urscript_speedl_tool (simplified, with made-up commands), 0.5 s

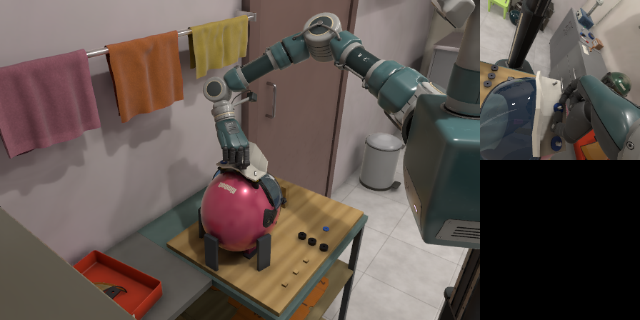R -5 569 954, -1 100 0, 43 0 -90, 7, tips 18 31 107, 18 62 108, 6 45 64, -10 42 57, -22 41 52. Base. Camera 1639, 0 50 87, 100 0 0

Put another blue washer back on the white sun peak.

speedl(in_tool([0.000, 0.000, 0.000, 0.00, 0.00, 0.00]), a=5)
rq_move(222)
set_thumb([0.000, -0.013, 0.005])
set_index([-0.001, 0.016, 0.003])
set_middle([0.000, 0.000, 0.000])
set_ring([0.000, 0.000, 0.000])
set_little([0.000, 0.000, 0.000])
set_base([0.000, 0.000, 0.000])
